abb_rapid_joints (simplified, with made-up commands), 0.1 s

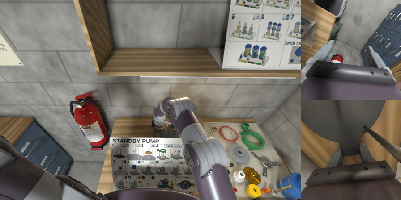R joints -17 59 14 73 1 35 -64, 516 -45 18, -1 0 -100, -99 17 1, 49. L joints 69 -9 20 137 0 32 -52, 135 387 216, 0 -1 -100, -30 95 -1, 94. Torso joints 803. Base. Camera 21 2 803, 72 1 -69, 1 -100 0
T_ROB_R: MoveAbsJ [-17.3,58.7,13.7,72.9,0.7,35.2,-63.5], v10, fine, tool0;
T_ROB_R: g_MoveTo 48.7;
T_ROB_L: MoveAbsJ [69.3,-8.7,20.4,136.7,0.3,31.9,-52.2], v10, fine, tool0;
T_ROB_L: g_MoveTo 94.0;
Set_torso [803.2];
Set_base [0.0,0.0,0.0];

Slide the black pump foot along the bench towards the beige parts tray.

T_ROB_R: MoveAbsJ [-16.2,63.3,10.8,66.4,0.9,38.9,-55.8], v300, fine, tool0;
T_ROB_R: g_MoveTo 37.8;
T_ROB_L: MoveAbsJ [69.0,-8.6,20.4,136.7,0.2,31.9,-51.8], v20, fine, tool0;
